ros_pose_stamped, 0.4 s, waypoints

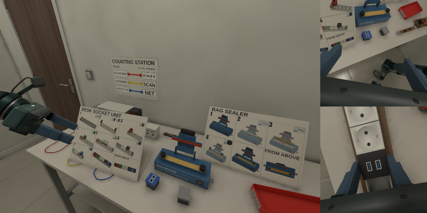R 116 -678 58, 16 27 -95, 87 -50 0, 48. L 455 224 342, 15 -73 -66, -88 -40 24, 110. Base. Camera 121 -9 563, 91 -8 -41, -9 -100 0
right_pose: {position: {x: 0.1162, y: -0.6777, z: 0.0578}, orientation: {x: -0.855, y: -0.494, z: -0.136, w: 0.076}}
right_gripper: {position: 0.0481}
left_pose: {position: {x: 0.4551, y: 0.2238, z: 0.3422}, orientation: {x: 0.791, y: -0.453, z: 0.273, w: 0.308}}
left_gripper: {position: 0.1100}
base: {forward: 0.0000, left: 0.0000, turn_left: 0.000}

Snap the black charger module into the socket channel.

right_pose: {position: {x: 0.1164, y: -0.6765, z: 0.0622}, orientation: {x: -0.852, y: -0.498, z: -0.135, w: 0.084}}
right_gripper: {position: 0.0426}
left_pose: {position: {x: 0.4551, y: 0.2246, z: 0.3422}, orientation: {x: 0.790, y: -0.453, z: 0.273, w: 0.309}}
base: {forward: 0.0000, left: 0.0001, turn_left: 0.000}
